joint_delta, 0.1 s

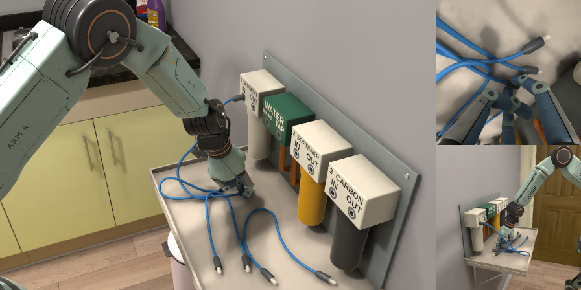R joints -30 41 98 -35 19 53, 517 278 856, 34 5 -94, 93 13 34, 22, tips 0 28 102, 13 6 148, -12 6 148. Torso joints 285. Camera 270 -487 1564, 20 79 -58, 97 -26 -2

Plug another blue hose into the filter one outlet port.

R500501500500500500484t500500500i490497498m511496496
